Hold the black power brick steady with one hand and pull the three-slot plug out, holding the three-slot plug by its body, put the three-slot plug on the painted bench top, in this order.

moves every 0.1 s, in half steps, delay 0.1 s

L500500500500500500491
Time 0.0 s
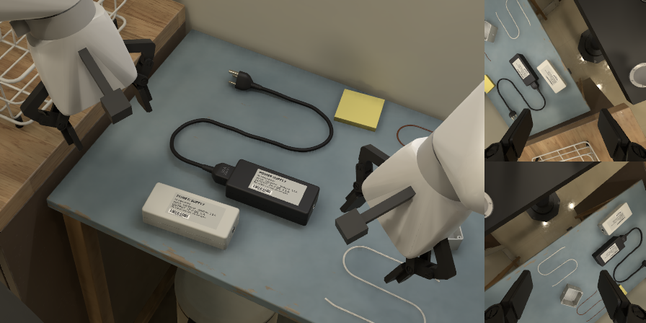C550 R547674367470595507452478585089e559622256 L467664400525597493418517446089e369625341

R500506512498508501500 L508508509497494499500
R497514530494520506500 L517518523493486497486
R496526554492530510500 L531536542489480497500
R495536574490534511500 L541548557488478496490
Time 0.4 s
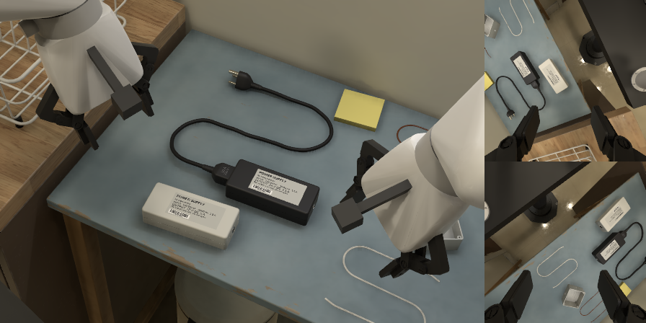C550 R546676373467594508463480591089e558620261 L471667405527596491423516439072e373623343

R494546589490536511500 L549564566486476497500
R494554596490538514500 L547570572487474494490
R497556596491538513500 L550574572487474494500
R497560594491538513500 L549578571487474494500
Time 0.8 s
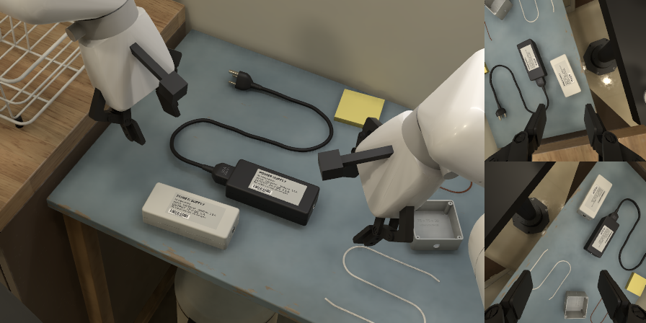C550 R545685389462592509487485598089e554618275 L479679417530595487433511426055e383619348

R492562590491538513500 L548580565488474496500
R493566582490540511500 L543580558488474496500
R491562569492538510500 L539570547490474495500
R489554554493538511500 L532562536489474493500
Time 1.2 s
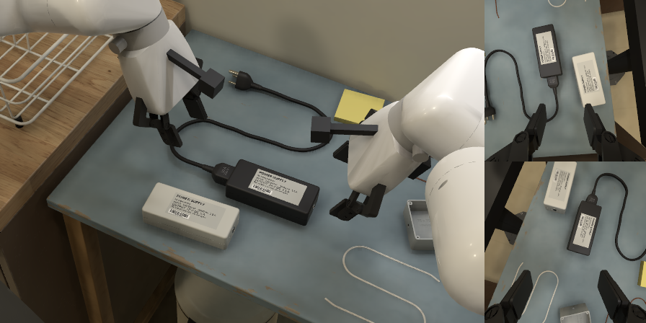C550 R543700408458590513518494598089e548620298 L490697431535592484450504413055e403618358

R491540534495532510500 L525546522490478495500
R494526520497524507500 L518532510493484497500
R494514509498514504500 L509516504496490498500
R498506504 L503506501499496498500
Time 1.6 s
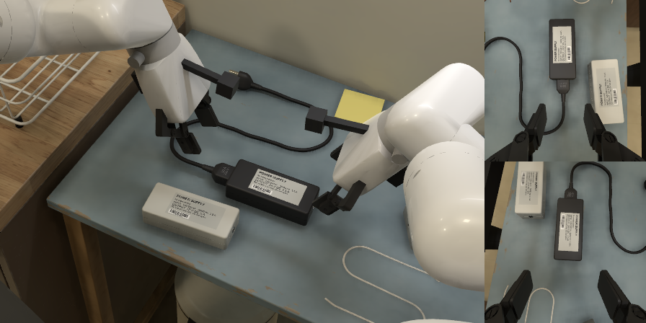C550 R542706414456588518535499594089e546622303 L493704434539590483461500408055e409619361

hold
hold
hold
R492518505500502500500 L506514499
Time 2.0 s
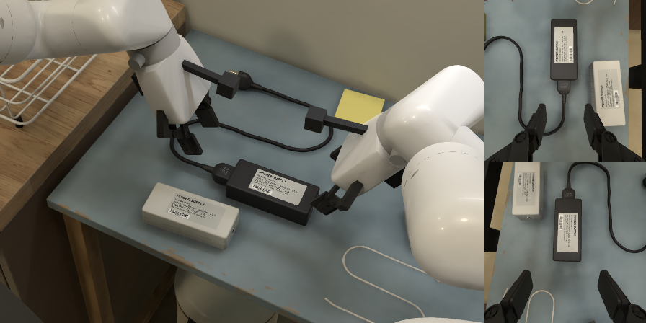C550 R542706414456588518536499593089e546622303 L493705434540590483461500408055e409619361

R482538513499504503500 L513528499
R472560515498504501500 L520546494
R472560515500504500500 L523550495
R472554513 L522552491
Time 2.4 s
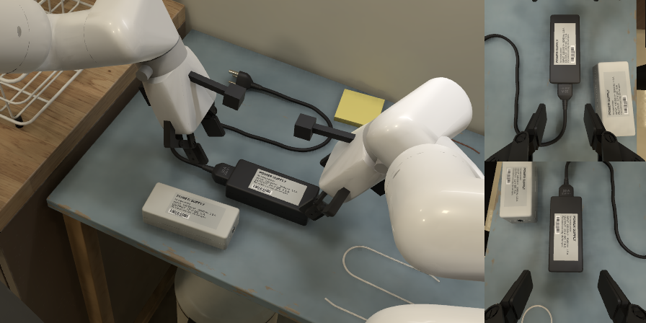C550 R537716417456588519538500592089e544624308 L497712433540590483461500408055e414620363

R478546509 L521550492
R485528507 L517538494
R493516504501500502460 L515530493
R496508500500500500460 L508518497
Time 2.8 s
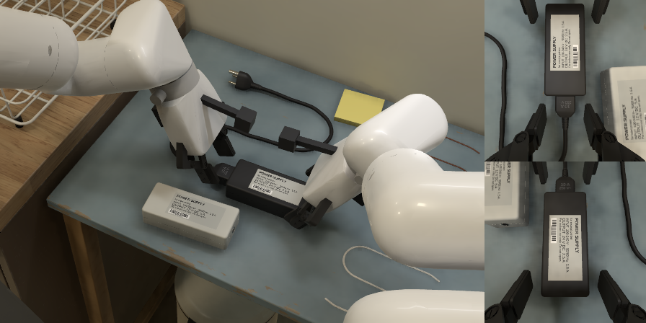C550 R534723418455588518538500592086e543626312 L501721432540590483461500408055e419622365

R498502501500500500460 L504510500
R498498501500500500473 L502504499
hold
hold
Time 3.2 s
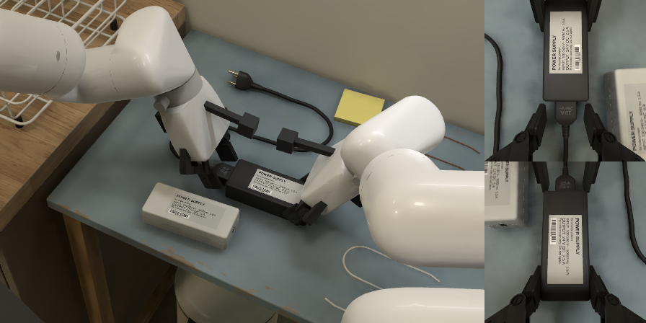C550 R533723418456588518538500592060e543626312 L501722432540590483461500408055e420622365

L500500500500500500460
L500500500
hold
hold
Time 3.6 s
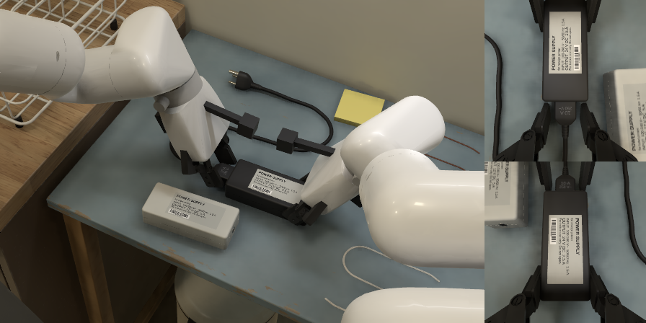C550 R533723418456588518538500592060e543626312 L501722432540590483461500408029e420622365

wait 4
R506504499500502500500 L496500505
R512506497 L489500509500498500500
R517508497499504498500 L479500516501496502500
R521510496499506498500 L469500522
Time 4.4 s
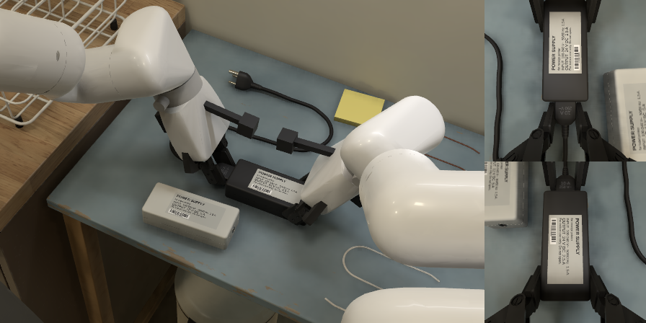C550 R533724418456588519539500592060e543626312 L501722432540590483461500408029e419622365

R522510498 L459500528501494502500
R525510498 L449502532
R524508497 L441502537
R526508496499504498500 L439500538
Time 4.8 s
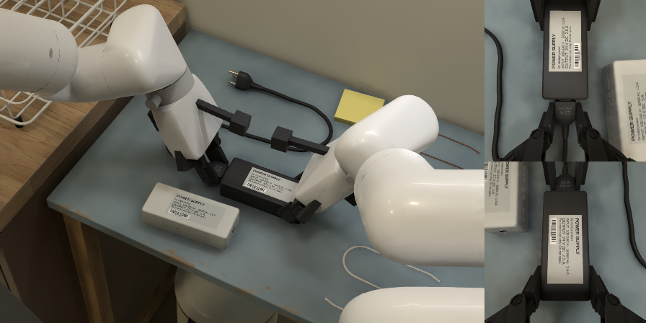C550 R531724419455587519539500592060e542626312 L497722434541590483461500408029e418621365

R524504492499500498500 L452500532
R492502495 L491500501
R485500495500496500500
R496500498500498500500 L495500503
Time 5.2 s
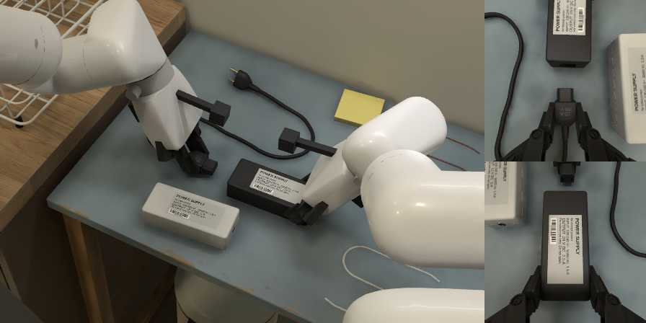C550 R533724418456588519539500592060e543626312 L490723438540591485464500407029e416621366

R503500501
hold
hold
L500504500500502500500
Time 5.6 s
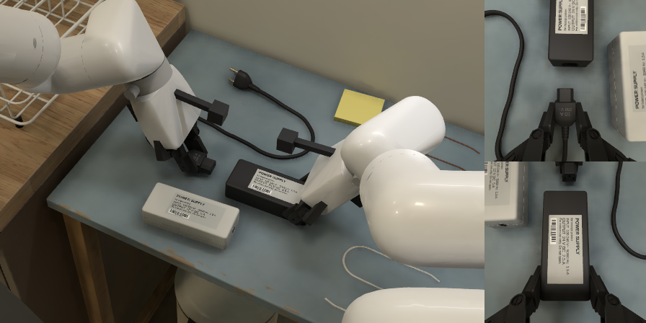C550 R534724418456588519539500592060e543626312 L490722438540590485464500407029e416621366

L500510500499506498500
L500510500
hold
hold
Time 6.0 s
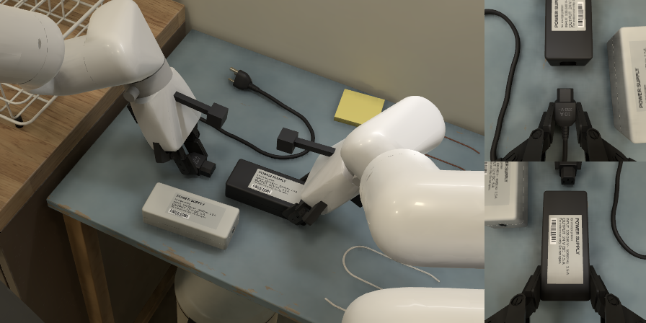C550 R534724418456588519539500592060e543626312 L490724438540590483461500408029e417622366

hold
R500500500500500500528 L500500500500500500526
hold
hold
hold
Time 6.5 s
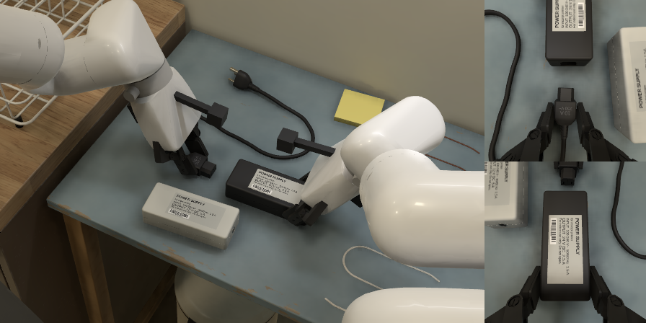C550 R534724418456588519539500592079e543626312 L490724438540590483461500408049e417622366

hold
hold
R502498499 L500496500
R503484498 L496484500
R507466496 L492464503
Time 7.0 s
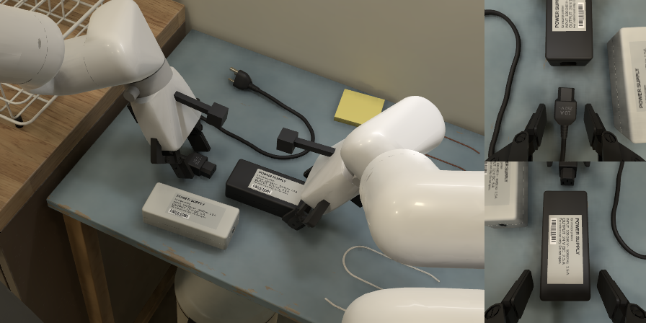C550 R534723418456588518539500592088e543626311 L490723438540590483461500408055e416621366

R516436495 L485436507
R522416491 L480414510
R529400489 L475400513
R528406487 L474404511
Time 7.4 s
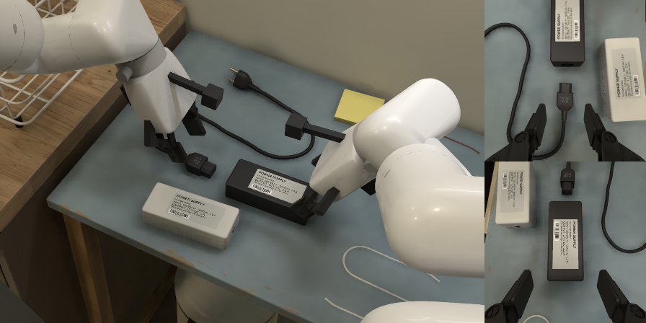C550 R537709417456588519539499592088e546622304 L487709439540590484461501408055e409619362

R526426489 L479422508
R521448492 L483444506
R510476496 L490474504
R502490499
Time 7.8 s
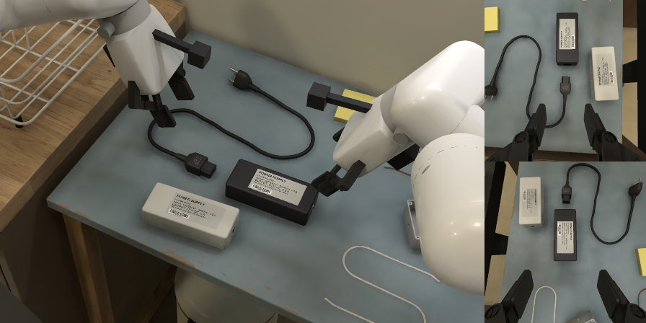C550 R542695415456588519539500592088e548621300 L482695441540590484461500408055e405618360

hold
hold
hold
hold
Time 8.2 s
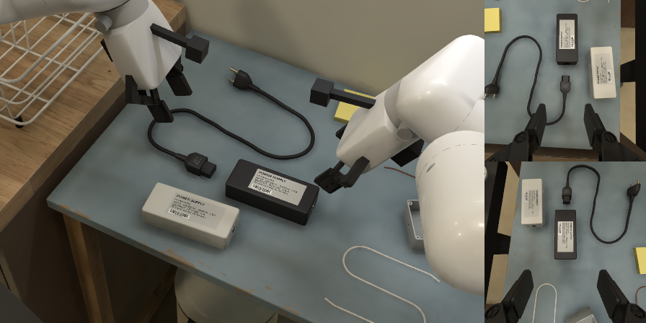C550 R542695414456588519539500592088e548621300 L482694441540590483461500408055e405618361

hold
hold
hold
hold
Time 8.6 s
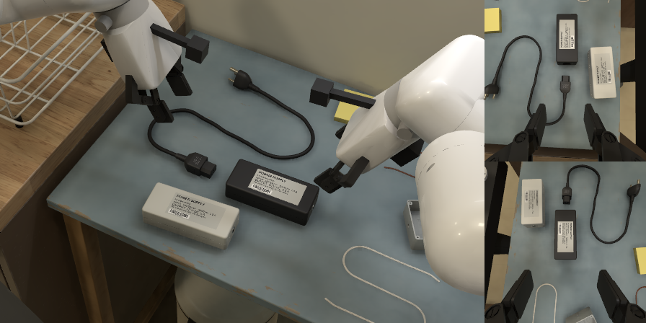C550 R542695415456588519539500592088e548621300 L482694441540590483461500408055e405618361

hold
hold
hold
hold
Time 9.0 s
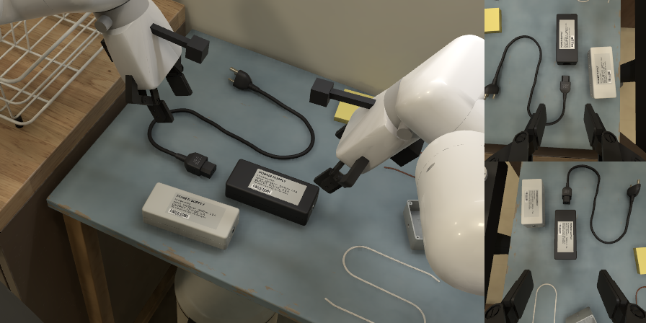C550 R542695415456588519539500592088e548621300 L482694441540590483461500408055e405618361

done
